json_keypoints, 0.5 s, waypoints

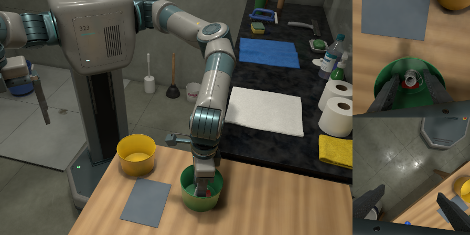R 570 -325 260, 0 0 -100, 0 100 0, 128. L 777 83 25, 0 0 -100, -91 41 0, 60. Camera 1232 -225 742, -69 35 -63, 43 90 2
{"right": {"points": [570.6, -325.6, 379.5, 570.1, -399.4, 259.4, 570.3, -251.4, 259.6]}, "left": {"points": [777.3, 83.2, 144.9, 740.5, 99.2, 25.0, 813.2, 66.6, 24.8]}}

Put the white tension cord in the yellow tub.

{"right": {"points": [570.0, -325.6, 379.7, 569.7, -399.5, 259.7, 569.9, -251.5, 259.8]}, "left": {"points": [777.1, 83.7, 135.8, 740.6, 99.5, 15.8, 813.3, 66.9, 15.9]}}
